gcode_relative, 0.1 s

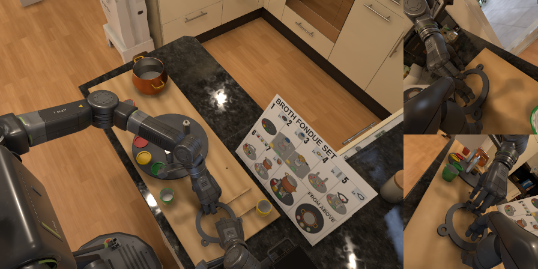R 457 -246 35, 8 5 -100, 35 93 8, 27, tips 15 26 124, 23 68 125, 6 68 125, -10 40 66, -21 39 59. L 469 -117 38, 7 -3 -100, 8 100 -2, 44, tips 15 -17 124, 23 -76 125, 6 -76 125, -10 -40 66, -21 -39 59. Base. Camera 244 -437 1074, 30 45 -84, 84 -55 0

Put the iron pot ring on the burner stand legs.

T1 G91 G1 X0.2 Y-0.2 Z-1.9 A0.0 B0.0 C0.0 S27.1
T2 G91 G1 X-0.1 Y-0.3 Z-1.9 A0.0 B0.0 C0.0 S43.7
